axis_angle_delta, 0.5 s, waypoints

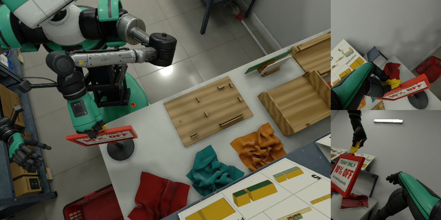R 562 -95 1044, 42 74 -52, 54 26 80, 96, tips 15 -12 123, 21 106 124, 4 106 125, -13 107 122, -28 104 102. L 521 148 1213, 3 1 -100, -98 -21 -3, 2, tips 15 -37 125, 25 -52 126, 7 -55 125, -10 -41 61, -21 -40 55. Base. Camera 687 363 1791, -33 3 -94, 9 100 0

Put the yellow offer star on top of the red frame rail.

right position: 0.0 0.1 -0.1; rotation: -0.72 -0.11 -0.68 0.5; thumb: 0.0 0.0 0.0; index: 0.0 0.0 0.0; middle: 0.0 0.0 0.0; ring: 0.0 0.0 0.0
left position: 0.1 0.0 0.0; gripper: 0.8; thumb: 0.0 0.3 0.0; index: -0.1 -0.5 0.0; middle: 0.0 -0.3 0.0; ring: 0.0 0.0 0.1; little: 0.0 0.0 0.0
base: 0.0 0.0 0.0
